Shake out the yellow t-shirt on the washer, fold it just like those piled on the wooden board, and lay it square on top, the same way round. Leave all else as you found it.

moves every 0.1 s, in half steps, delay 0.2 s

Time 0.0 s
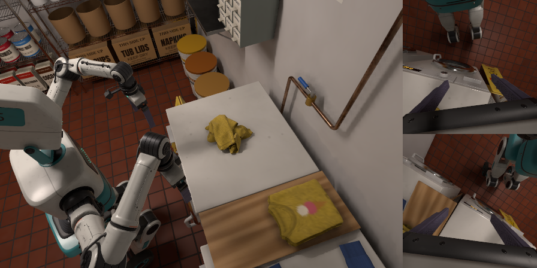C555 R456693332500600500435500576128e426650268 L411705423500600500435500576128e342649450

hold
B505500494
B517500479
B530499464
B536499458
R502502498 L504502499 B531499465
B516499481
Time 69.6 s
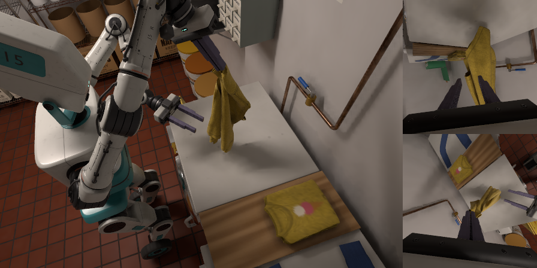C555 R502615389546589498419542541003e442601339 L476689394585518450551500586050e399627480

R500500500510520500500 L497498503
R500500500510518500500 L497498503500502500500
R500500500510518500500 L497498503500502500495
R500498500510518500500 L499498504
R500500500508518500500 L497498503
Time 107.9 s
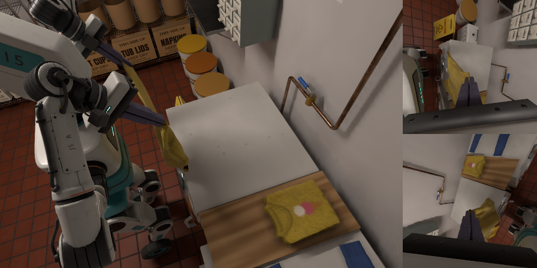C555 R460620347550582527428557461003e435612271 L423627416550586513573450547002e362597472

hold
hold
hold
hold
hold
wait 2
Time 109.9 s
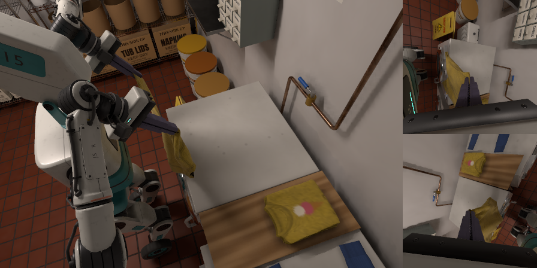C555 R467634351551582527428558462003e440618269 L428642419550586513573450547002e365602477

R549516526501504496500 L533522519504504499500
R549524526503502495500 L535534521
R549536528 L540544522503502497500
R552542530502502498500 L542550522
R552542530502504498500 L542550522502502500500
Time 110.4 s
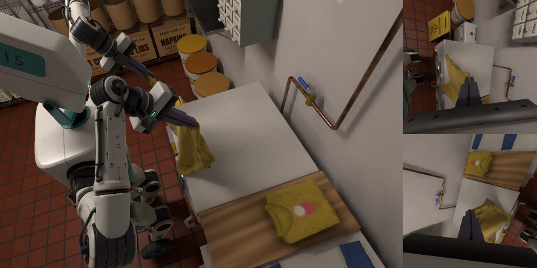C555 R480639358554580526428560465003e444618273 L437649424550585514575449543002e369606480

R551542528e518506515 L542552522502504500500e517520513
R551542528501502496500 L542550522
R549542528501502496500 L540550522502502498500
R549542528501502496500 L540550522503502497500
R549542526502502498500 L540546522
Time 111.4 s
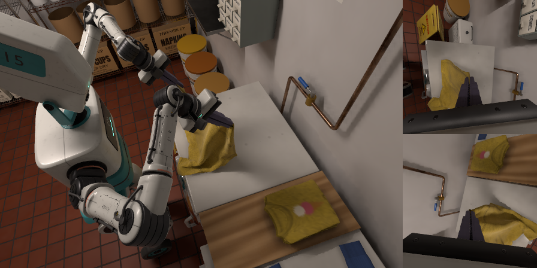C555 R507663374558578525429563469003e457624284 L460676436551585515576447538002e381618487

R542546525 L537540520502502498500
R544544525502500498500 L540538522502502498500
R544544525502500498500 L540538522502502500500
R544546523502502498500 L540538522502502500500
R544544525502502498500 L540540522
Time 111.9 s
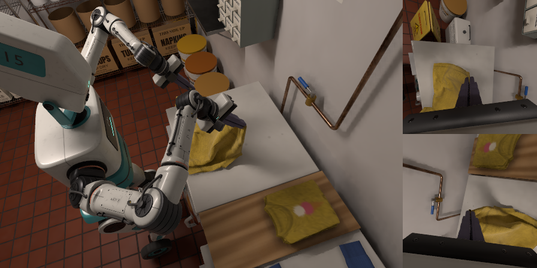C555 R519675381559577524429564470003e462627291 L470687442552584515576446536002e385623488

R544544525502502498500e517516533 L538540522502502498500
R542548524501502496500e516516533 L540542522e518518498
R540550522e517522531 L540544522502502498500
R540552522502502498500e517526531 L540544522502502500500
R542552522502502498500e516526533 L540544524502504500500
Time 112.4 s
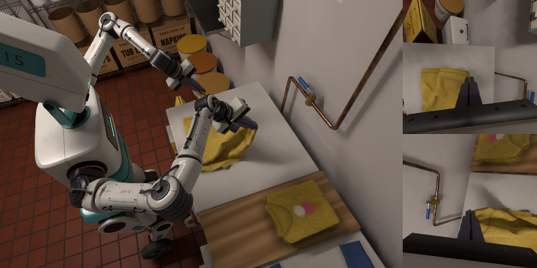C555 R531688388561576524430565472003e467632300 L481698449552584516577446534002e391630488

R540552524 L540544524
R540552522502502498500 L540544524502502498500
R542550522 L542544524503502497500
R540552522502502498500 L540546524
R540552524501502496500 L540546524502502500500
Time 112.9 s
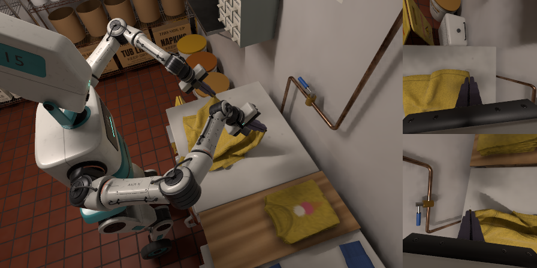C555 R542703394562575523430566474003e472640310 L492710455553584516577445532002e397637487

R540550522 L540544522
R535548519502502498500 L535538519502502498500
R530544516502502498500 L531534518503504497500e516516490
R528542514501502496500 L528532516
R529544512501504496500 L526532515502502498500
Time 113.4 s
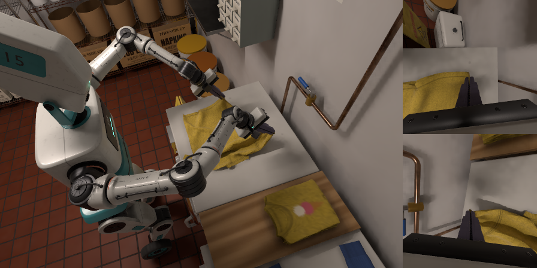C555 R552717400564574523431568476003e474650320 L503723462553583516578445530002e403645485

R530546514 L528532514503502497500
R528542514502502498500 L528532516504504499500
R528542514501502496500 L528532516
R528540514501502496500 L526530515502502500500
R516524509 L516518509
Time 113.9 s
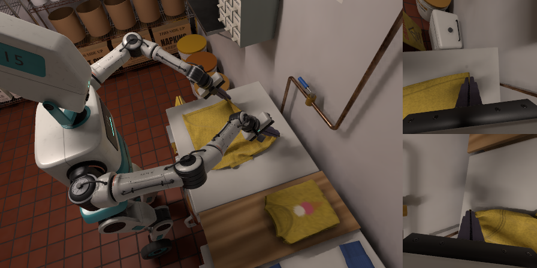C555 R560729404566572522431569478003e474660330 L510732466554582517578443526002e408651482

R505508503 L505506503
hold
R500500500
hold
R500500500500502500500
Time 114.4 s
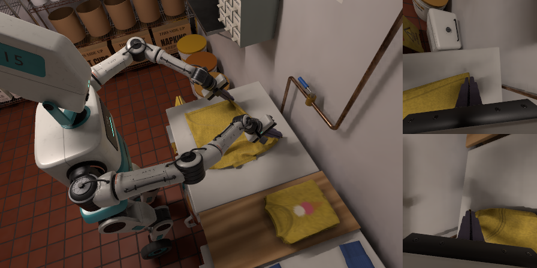C555 R564734406567571521433571479003e473666336 L514736468555582517578443525002e410655480

Re499494506 L500498500
R500500500
hold
hold
hold
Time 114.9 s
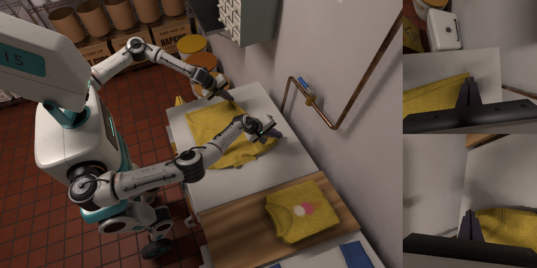C555 R564734406568571521432571479003e472665336 L514736468554582517578443525002e410655480

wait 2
R495480495 L500496500502502498500
R490462492 L500492500501502496500
R488452490 L498488500501500496500
R486456491500500500500 L498490500503500495500
R488456490 L500490500503500495500
R486456491500500498500 L500490500501500496500
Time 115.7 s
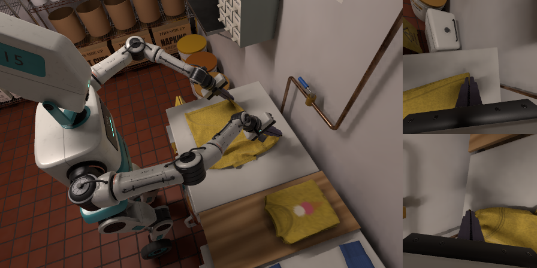C555 R562728405568571521433571479003e473660332 L514734468556581517577441524002e409654481

R473462488e499460469 L494490499501500496500
R458468485 L489490498503500493500
R451470484500500500500 L489492496
R451470484 L489492496501500496500
R453472484 L489492498501500496500
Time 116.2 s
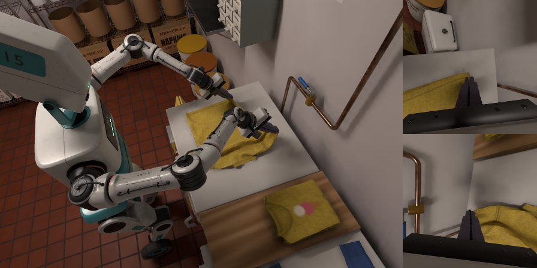C555 R555717401569570521434572479003e474650324 L512732468560578519574437523002e407652483

R453474484500500500500 L487494499501500496500e488488509
R452488486 L487498497501500496500
R450506488 L487500495501500496500
R449514491500500500500e496490482 L487504497501500496500
R448514489 L487504497501500496500
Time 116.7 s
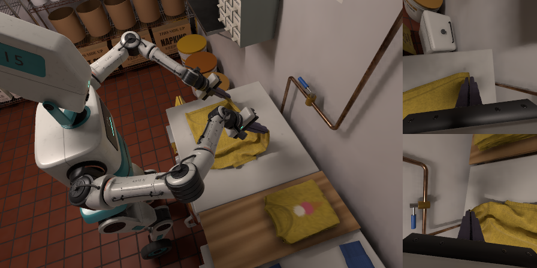C555 R542710397569569521434572479003e473644313 L509730467563575520571434523002e405650485

R450514488500500500500 L487504495503500495500
R453516490 L487502497503500495500
R457522491500500498500 L489504496501500496500
R460528494 L489506496501500496500
R464532494 L489508498501500496500
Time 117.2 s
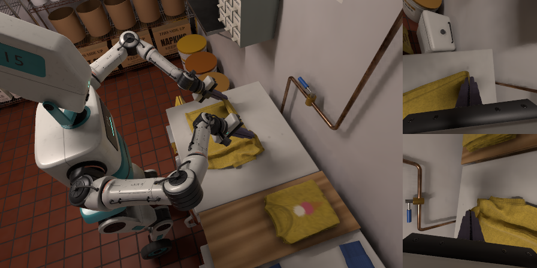C555 R528714394569569522434573480003e472643309 L505731466566572521569430521002e402651488

R464532494 L489506498501500496500
R464530494502500500500 L489506496501500496500
R466530493 L489508494501500496500
R468532493e503512503 L491508498503500493500
R470530494e502510510 L491508498503500493500
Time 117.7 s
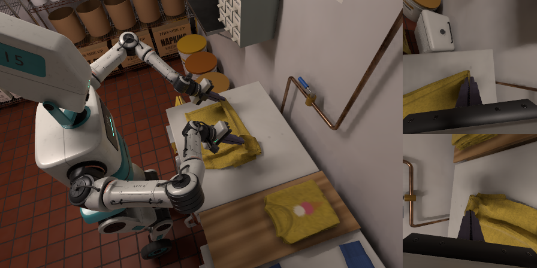C555 R518722392570568522435573480003e473647308 L502732465569569522566428521002e400653489

R470530494500500498500 L489510498503500493500
R472528496 L491510498503500493500
R483516498 L496504499
hold
hold
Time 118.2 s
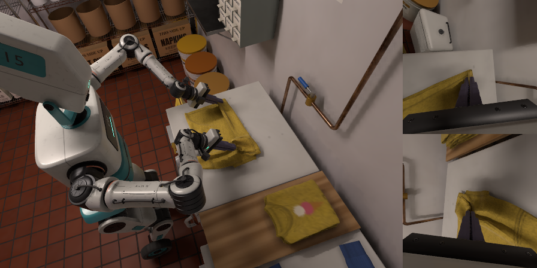C555 R510730390571567522436574480003e474651309 L500735464573564523561423519002e399657491

hold
R491500496500512500500
R479502490500524500500
R475502489500528498500
R477502489500528498500
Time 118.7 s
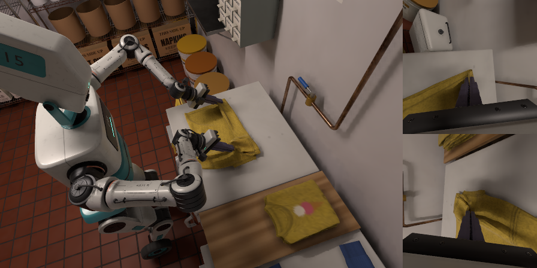C555 R508731389572567518435574484003e474652310 L500735464573564523561423519002e399657491

R477502489500528500500
R477502491500526500500
R486502493500516500500
R495500497
hold
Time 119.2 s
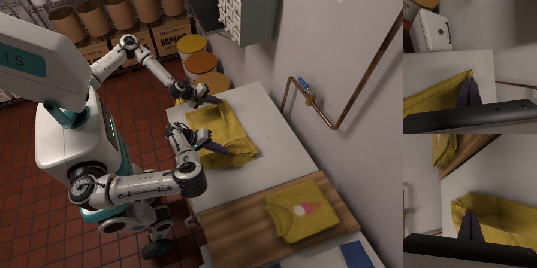C555 R501731386575567500433575500003e475655321 L500735464573564523561423519002e399657491

hold
hold
R500500500500500500523
hold
hold
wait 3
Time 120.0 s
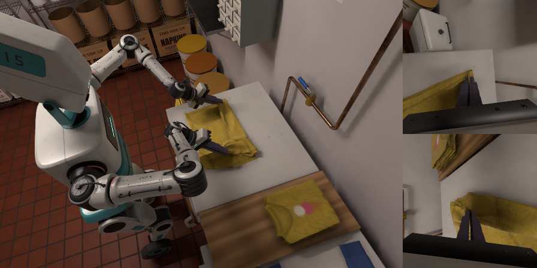C555 R501731386574567499433574501015e475656322 L500735464573564523561423519002e399657491

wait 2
R494492501500500500504e499488504
R482476500
R471462500500500500508
R465458499
R479464498499498504515
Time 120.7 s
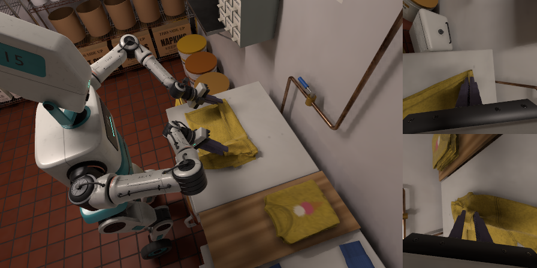C555 R499729386575567499433575501029e474653323 L500735464573564523561423519002e399657491

R507480494498492517500
R527488492500488527514
R532492489501486531500
R532490489501484531514
R533490491500484529500
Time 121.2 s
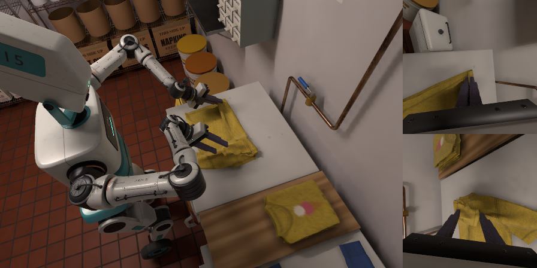C555 R497721385566575502425567497063e474648315 L500735464573564523561423519002e399657491

R533490491500486529515
R532488489500486529500
R532488489500486529514
R532488489500486529500
R530488489500484529514
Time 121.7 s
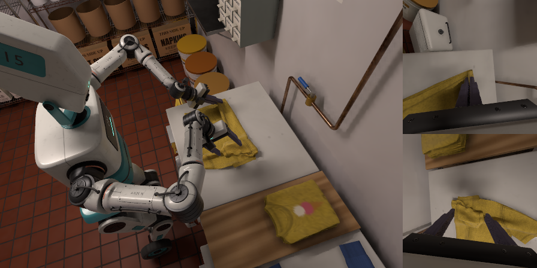C555 R506718382542590510411543485092e472647302 L500735464573564523561423519002e399657491

R530488487500484529500
R524490489499488523500e503500516
R511494495500494510500e503496512
R502498500
hold
